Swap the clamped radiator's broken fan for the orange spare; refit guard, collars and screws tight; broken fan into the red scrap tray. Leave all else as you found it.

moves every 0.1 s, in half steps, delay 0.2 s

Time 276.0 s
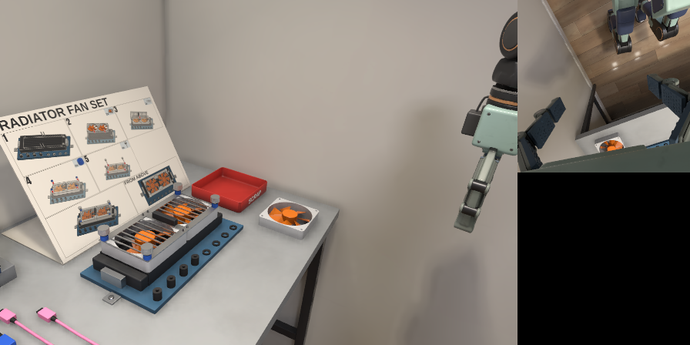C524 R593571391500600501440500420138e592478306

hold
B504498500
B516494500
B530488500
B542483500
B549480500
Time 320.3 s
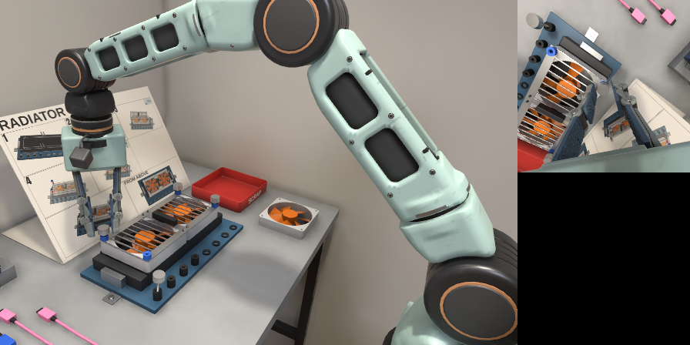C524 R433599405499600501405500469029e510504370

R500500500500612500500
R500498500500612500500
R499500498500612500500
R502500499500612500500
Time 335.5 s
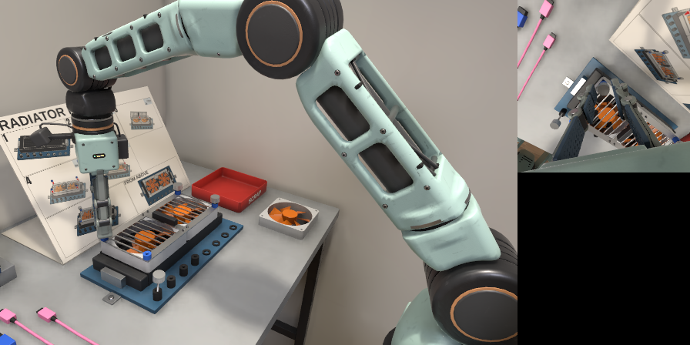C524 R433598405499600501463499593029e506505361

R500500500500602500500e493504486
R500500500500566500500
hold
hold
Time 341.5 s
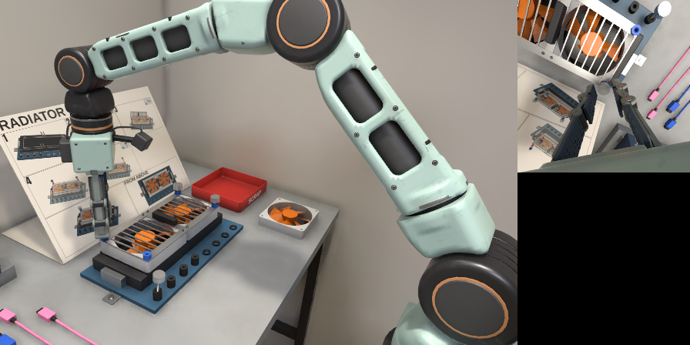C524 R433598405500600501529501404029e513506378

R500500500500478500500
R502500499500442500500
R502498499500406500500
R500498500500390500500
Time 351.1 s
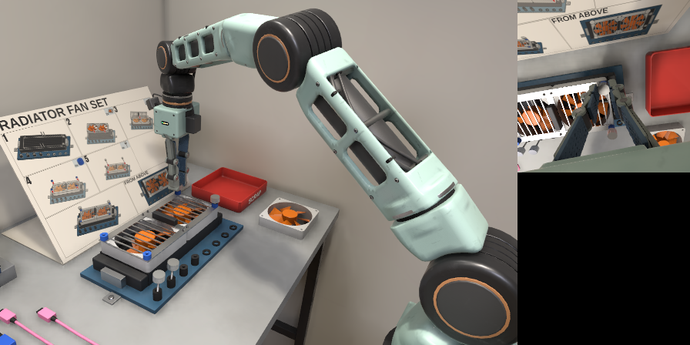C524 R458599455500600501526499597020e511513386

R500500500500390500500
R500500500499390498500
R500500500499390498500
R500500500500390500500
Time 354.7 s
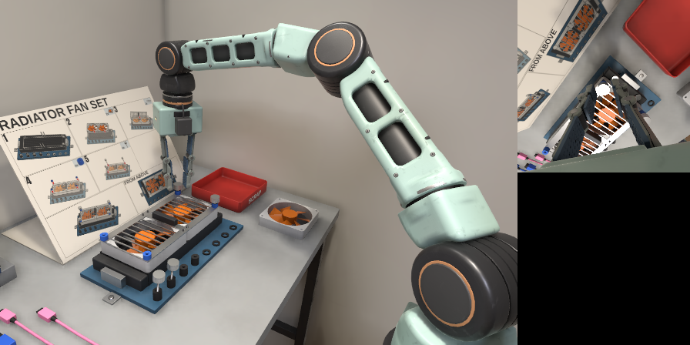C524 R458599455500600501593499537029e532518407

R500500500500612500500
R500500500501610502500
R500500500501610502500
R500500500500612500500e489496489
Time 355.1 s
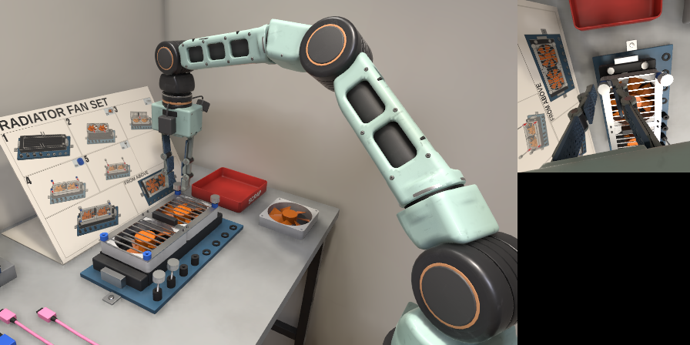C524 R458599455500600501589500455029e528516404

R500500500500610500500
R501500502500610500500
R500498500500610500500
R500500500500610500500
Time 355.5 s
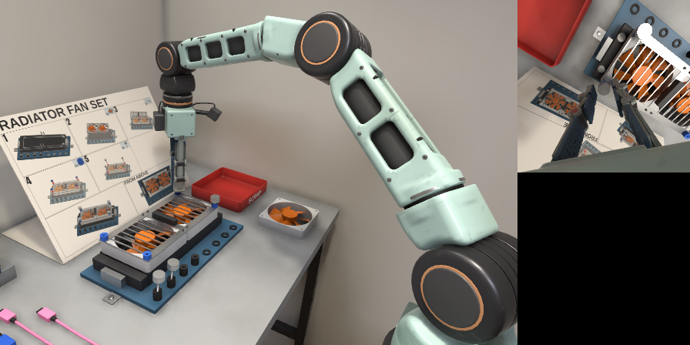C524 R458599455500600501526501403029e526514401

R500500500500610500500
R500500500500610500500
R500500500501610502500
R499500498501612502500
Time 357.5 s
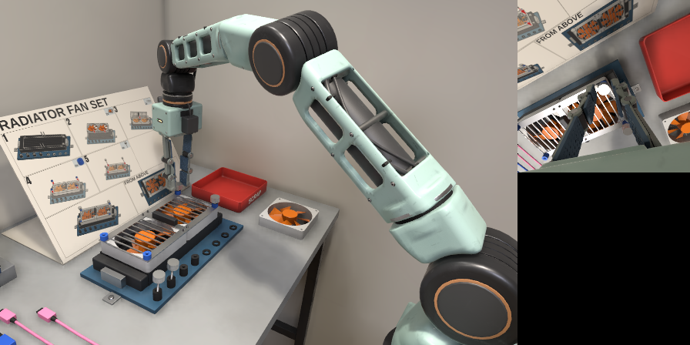C524 R458598455500600501568500573029e509514385

hold
R500500500500492500483
R502500499500478500500
R502500499500444500500
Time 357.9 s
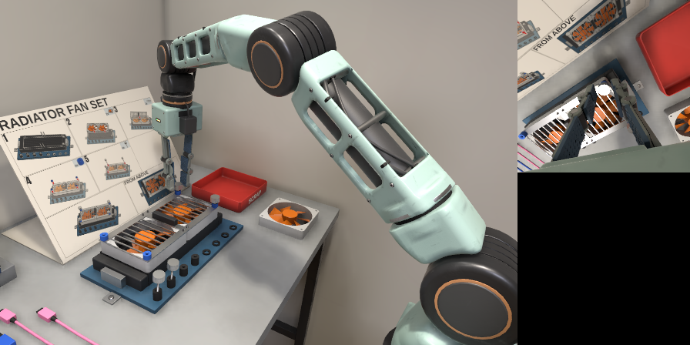C524 R458598455500600501570500571029e509514384

R500500500500408500500
R500500500500392500500
R500500500500390500500
R500500500500388500492
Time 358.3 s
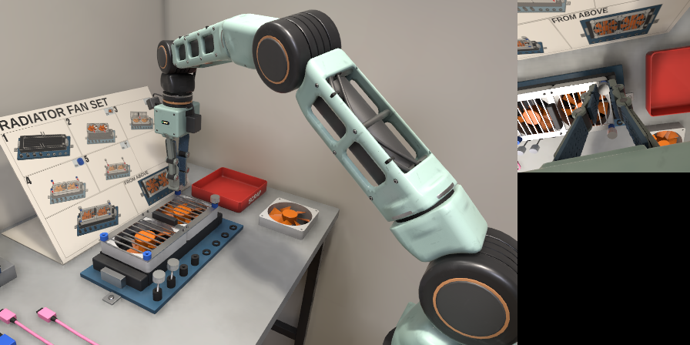C524 R458598455500600501526499596020e511514386

R500500500500390500500
R500500500500390500500
R500500500500390500500
R500500500500388500500
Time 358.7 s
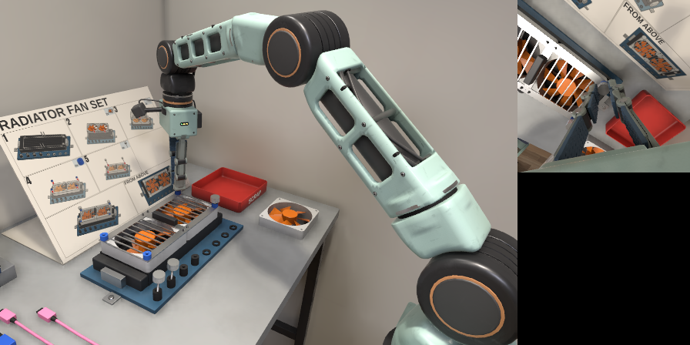C524 R458598455500600501445499584019e514513389

R500500500500390500500
R500500500500392500500
R500500500500390500500
R500500500500388500500e519502521
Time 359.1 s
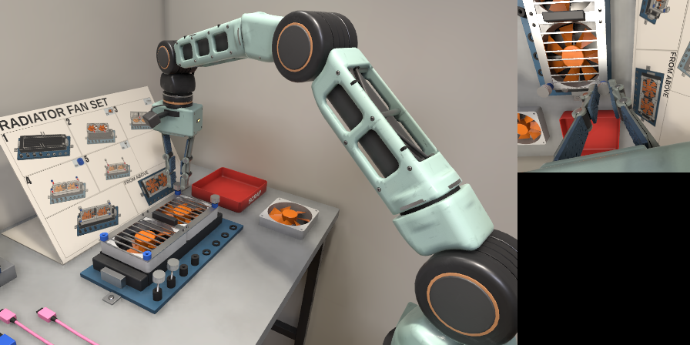C524 R458598455500600501401500515019e517512391

R500500500500390500500
R500500500499390498500
R500500500499390498500
R500500500500388500500
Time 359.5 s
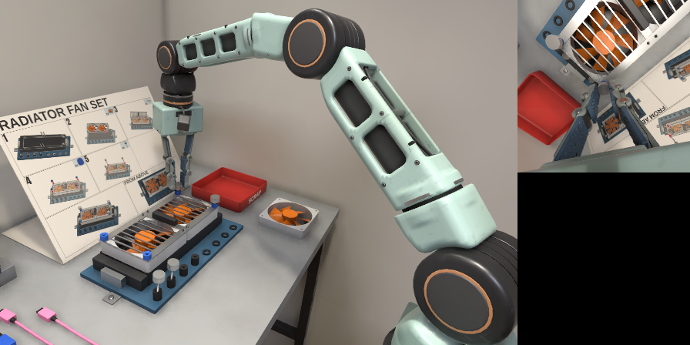C524 R458598455499600501423500436019e521512395

R500500500500390500500
R500500500500390500500
R500500500500390500500
R500500500500390500500
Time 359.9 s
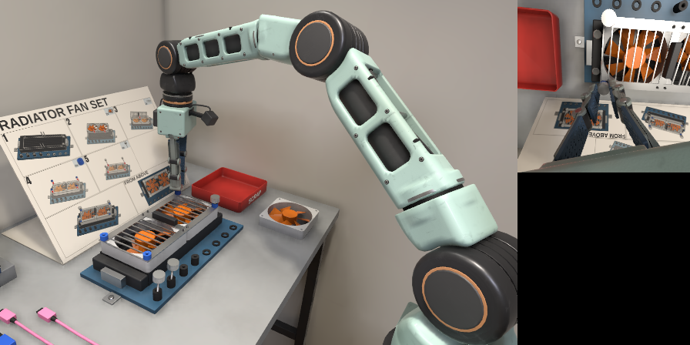C524 R458598455500600501497501400019e524513398

R500500500500388500500
R500500500500390500500
R500500500500390500500
R500500500500390500500e518510519
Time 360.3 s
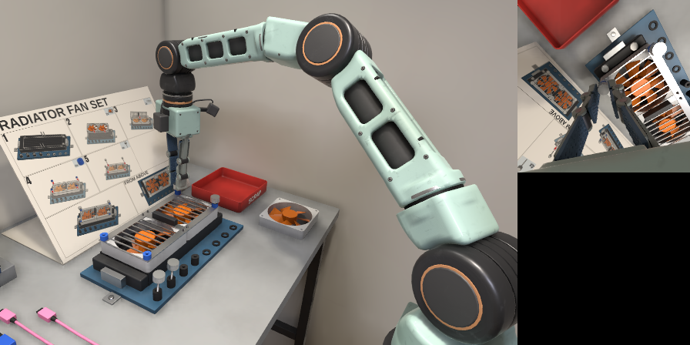C524 R458598455500600501573501431019e527515402

R500500500500390500500
R500500500500388500500
R500500500500388500500
R500500500500390500500
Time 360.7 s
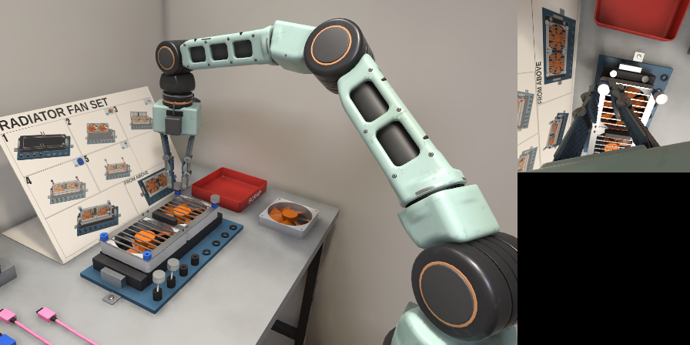C524 R458598455500600501600500508019e530517405

R500500500500396500500
R500500500500434500500
hold
hold
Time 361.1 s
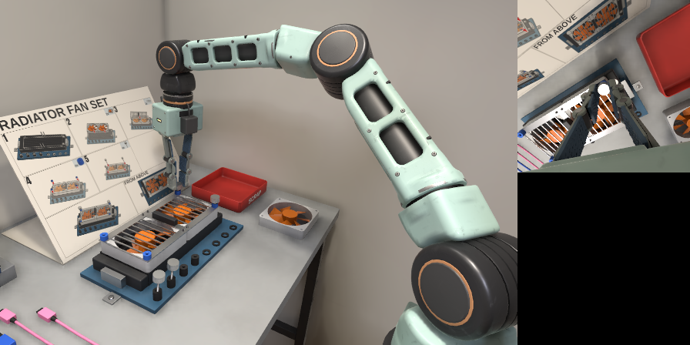C524 R458598455500600501565499576019e533519408

hold
R500500500500508500510
R500500500500522500500
R500500500500558500500
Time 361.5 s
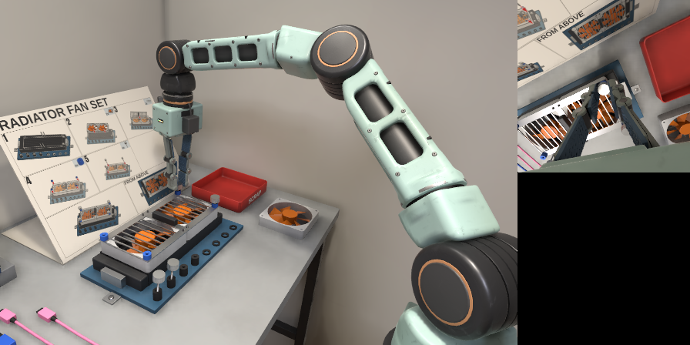C524 R458598455500600501563499578020e533519409

R498500501500592500500
R498500501500608500500
R500500500500610500500e491492488
R502500499500610500500
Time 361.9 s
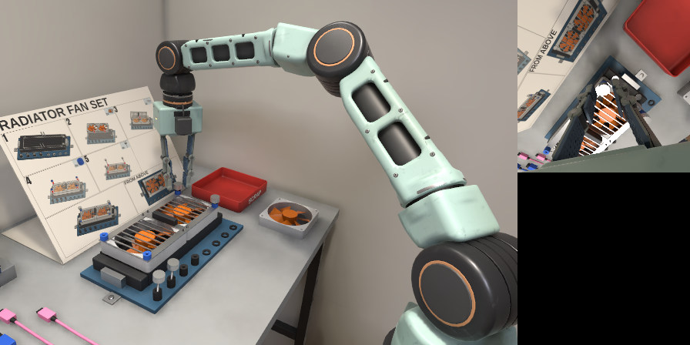C524 R458598455500600501593500536029e531518407

R500500500500612500500
R499500498500610500500
R500500500500610500500
R500500500500610500500
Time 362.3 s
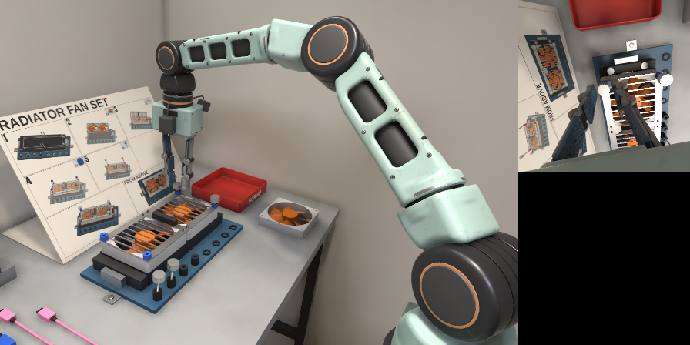C524 R458598455500600501589501454029e529516404

R500500500500612500500
R500498500500612500500
R501500502500612500500
R500500500500610500500
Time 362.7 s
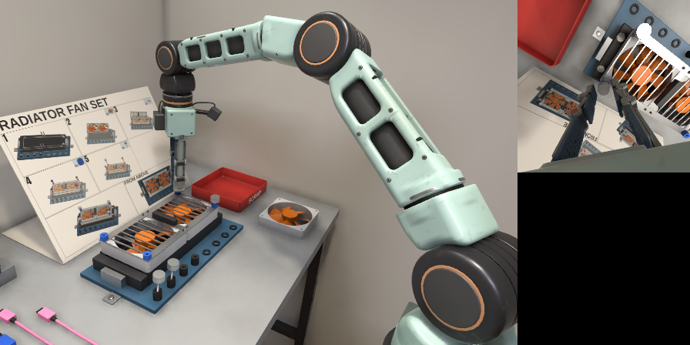C524 R458598455500600501525501403029e526514400

R500500500500608500500
R500500500500610500500e491496488
R500500500500612500500
R500500500500612500500
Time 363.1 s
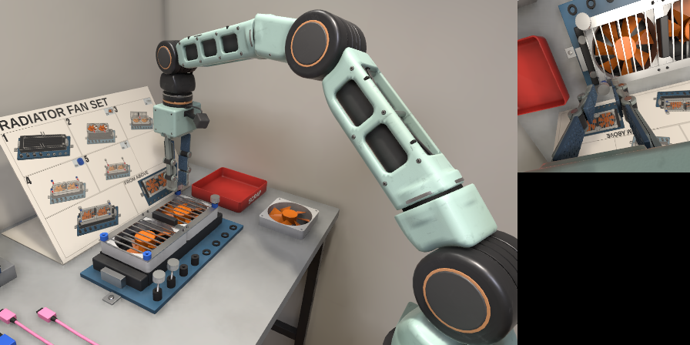C524 R458598455500600501445501416029e522513397

R500500500500610500500
R500500500500610500500
R500500500500610500500
R500500500500610500500
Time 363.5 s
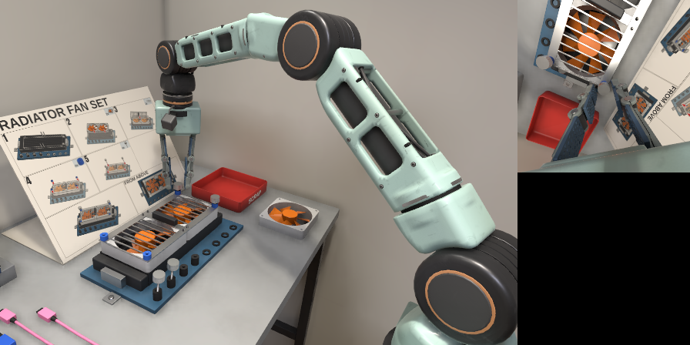C524 R458598455500600501401500486029e520512394

R500500500500610500500
R500500500500610500500
R500500500500610500500
R500500500500610500500
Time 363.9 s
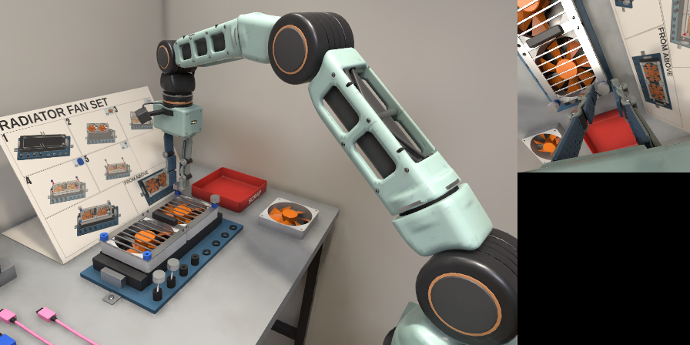C524 R458598455500600500424500565029e516512391

R499500498500612500500
R500500500502612499500
R500500500502610499500
R500500500500610500500
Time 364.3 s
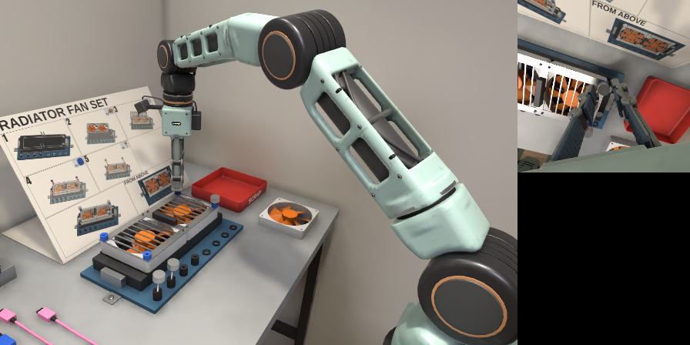C524 R458598455500600500499500600029e512513387

R500500500500602500500e491504493
R500500500500562500500
R500500500500522500500
hold
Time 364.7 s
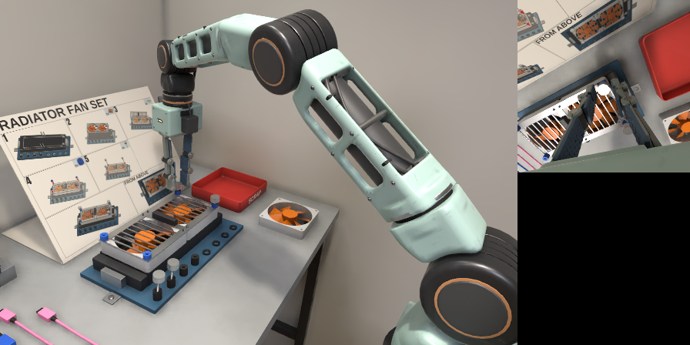C524 R458598455500600501569499573029e509514385

hold
R500500500500492500483
R500500500500478500500
R500500500500442500500
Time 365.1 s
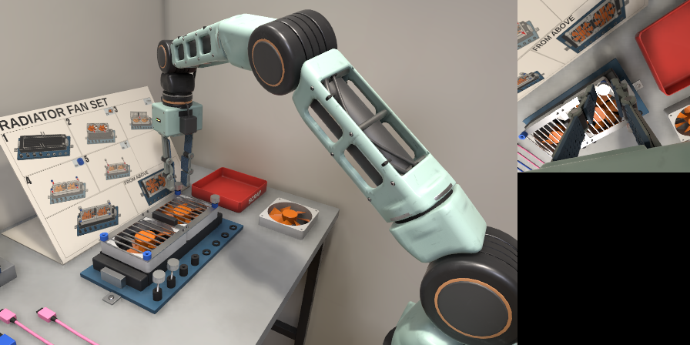C524 R458598455500600501571499571029e509514385

R500500500500408500500
R500500500500392500500
R500500500500388500500
R500500500500388500492
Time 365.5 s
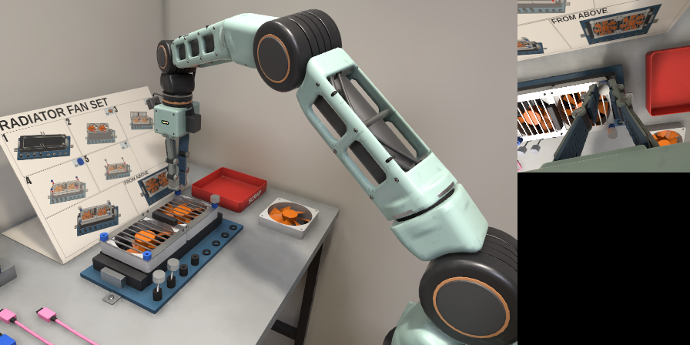C524 R458598455500600501527499596020e511513386

R500500500500390500500
R500500500500390500500
R500500500500388500500
R500500500500390500500
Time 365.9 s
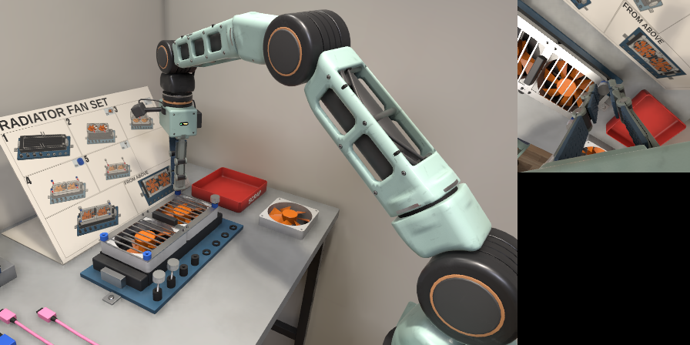C524 R458598455500600501446499584019e514512389

R500500500500390500500
R500500500500390500500
R500500500500390500500
R500500500499390498500
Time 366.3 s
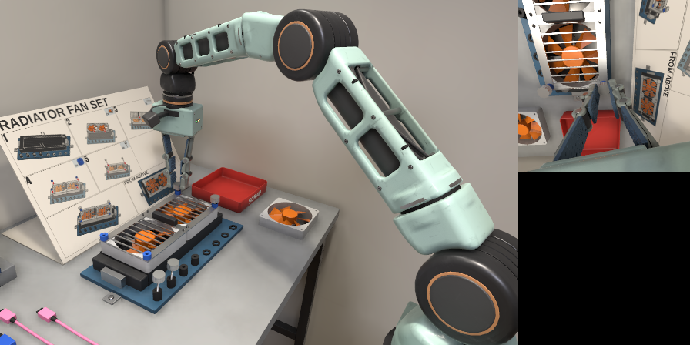C524 R458598455500600501401499515019e518512392

R500500500499388498500
R500500500500390500500
R500500500500390500500
R500500500500390500500
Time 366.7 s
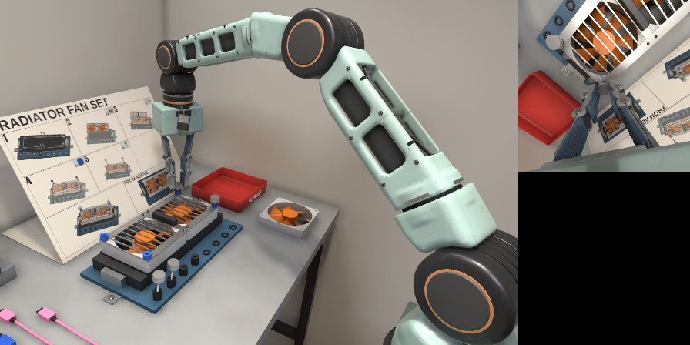C524 R458598455500600501423500436019e521512395

R500500500500390500500e516508520
R500500500500390500500
R500500500500388500500
R500500500500388500500
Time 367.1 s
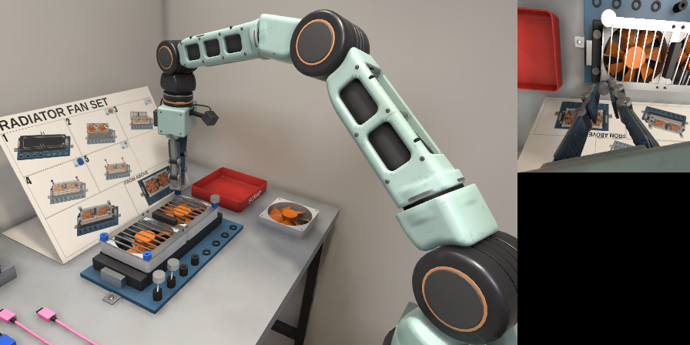C524 R458598455500600501497501400019e524513398

R500500500502390499500
R500500500502390499500
R500500500500390500500
R500500500500388500500
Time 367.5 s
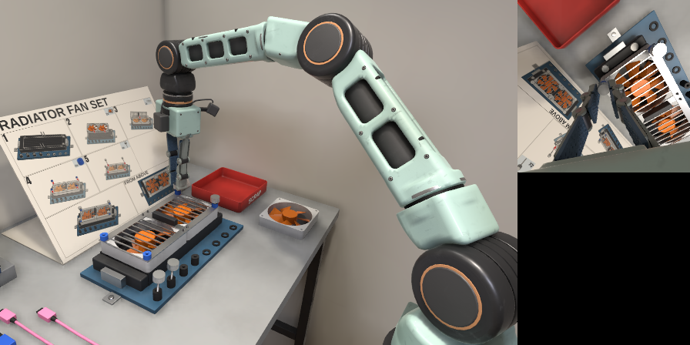C524 R458598455500600501573501432019e527515402

R500500500500390500500
R500500500500390500500e514514520
R500500500500388500500
R500500500500388500500
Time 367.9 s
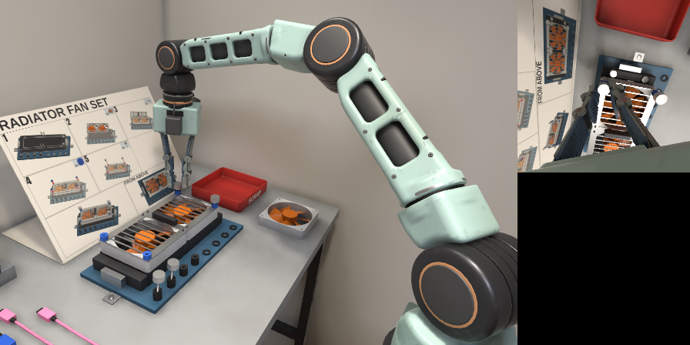C524 R458598455500600501600500509019e530516405

R500500500500396500500
R500500500500436500500
R500500500500480500500
hold
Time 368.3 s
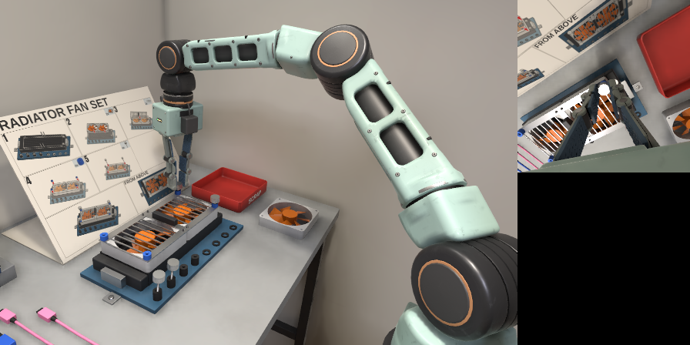C524 R458598455499600501565500576019e533519408

hold
R500500500500508500510
R500500500500522500500
R500500500500556500500
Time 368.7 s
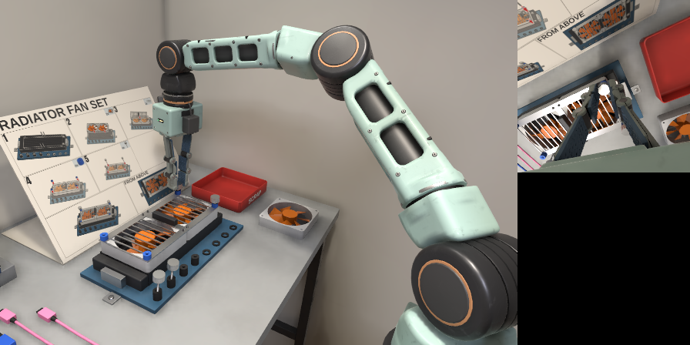C524 R458598455499600501562500578019e533519409

R500500500500592500500
R500500500500608500500
R500500500500610500500
R500500500500612500500
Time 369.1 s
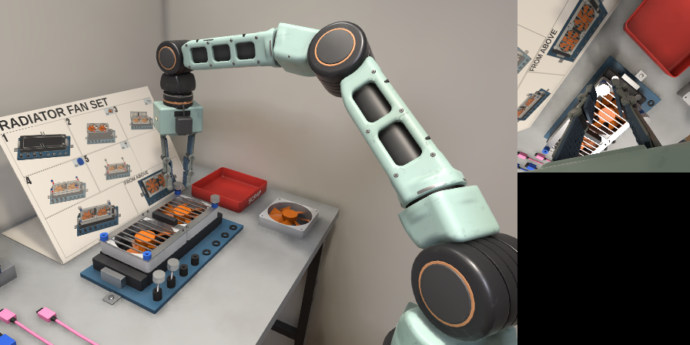C524 R458598455500600501593500538029e532518407

R500500500500610500500e490494491
R498498501500610500500
R501500502500612500500
R499500498500610500500
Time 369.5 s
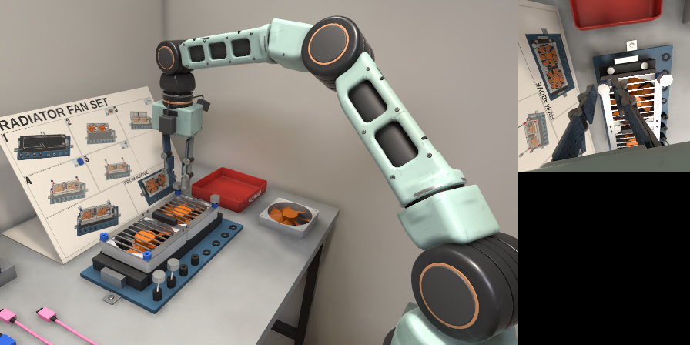C524 R458598455500600501590501456029e529516404

R499500498500610500500
R500500500500610500500
R500500500500612500500
R500500500501610502500
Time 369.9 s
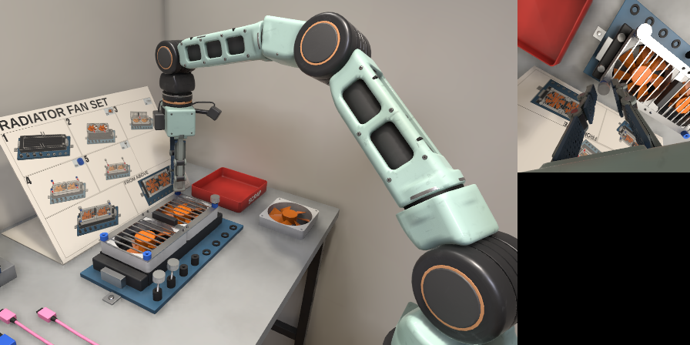C524 R458598455500600501526501403029e526514401

R500500500501610502500
R500500500500610500500
R500500500500610500500
R500500500500610500500
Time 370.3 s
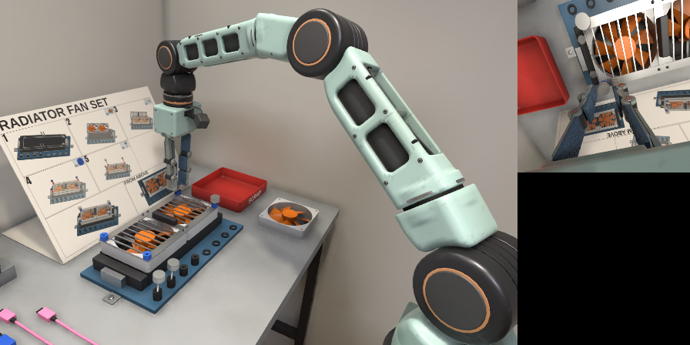C524 R458598455500600501445501417029e523513397

R500498500500610500500
R500500500500610500500
R500500500500610500500
R500500500501610502500e492498490
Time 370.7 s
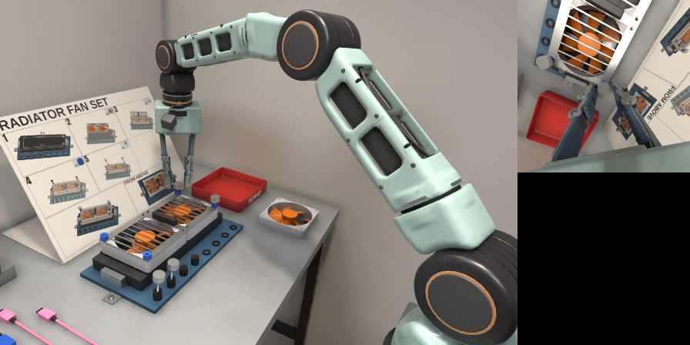C524 R458598455500600501401500486029e519512393

R500500500501610502500
R502500499500610500500
R500500500498610501500
R500502500500608500500
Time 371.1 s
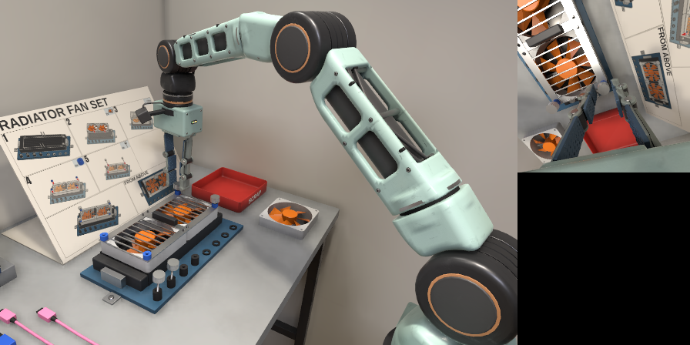C524 R458598455500600501424499565029e517512391

R500500500500610500500
R499500498500612500500
R500500500500610500500
R500500500500610500500
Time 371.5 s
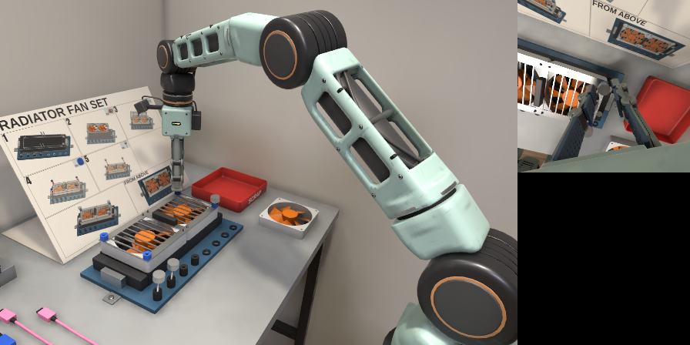C524 R458598455500600501498499600029e513513388

R500500500500602500500
R500500500500562500500
R500500500500522500500
hold
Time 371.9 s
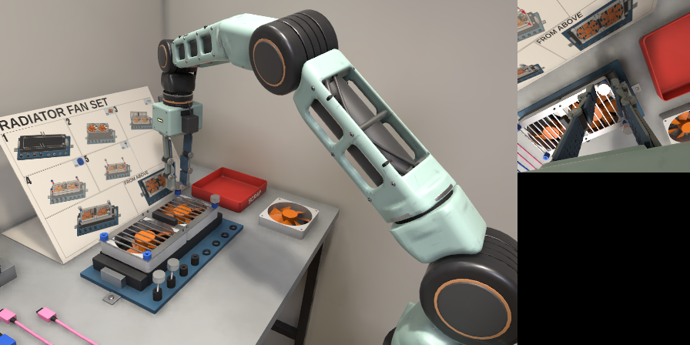C524 R458598455500600501568500573029e509514385

hold
R500500500502492499483
R500500500502478499500
R500500500500442500500
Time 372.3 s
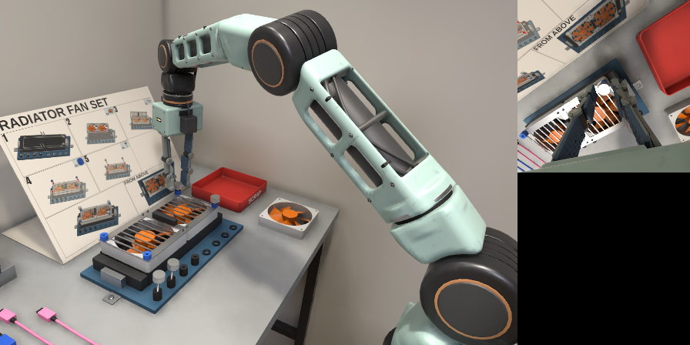C524 R458598455500600501571500571029e509514384

R500500500498408501500
R500500500500392500500
R500500500500388500492
R500500500500388500500
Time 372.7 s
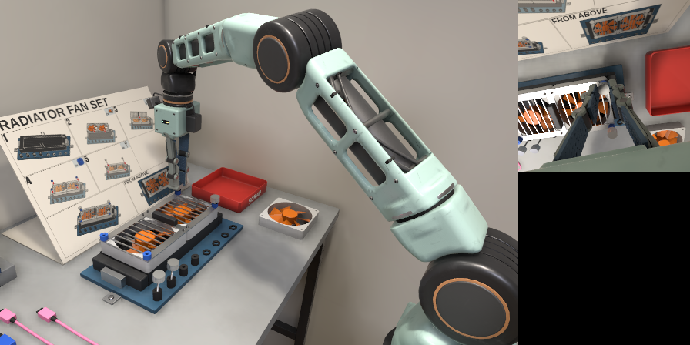C524 R458598455500600501527499596020e511513386

R500500500500390500500
R500498500500390500500
R500498500500390500500
R500498500500388500500
